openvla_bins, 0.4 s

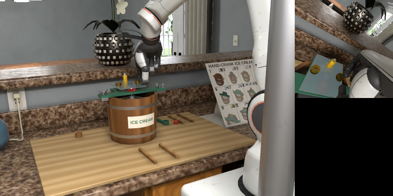R -18 -56 1150, 2 96 27, -16 -26 95, 12, tips 25 43 155, 25 90 156, 9 62 106, -14 57 94, -30 56 84. Base. Camera 430, -3 -97 -24

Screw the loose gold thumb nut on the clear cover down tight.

114 128 130 127 87 117 22 128 128 128 128 128 128 128 128 128 128 128 128 128 128 128 128 128 128
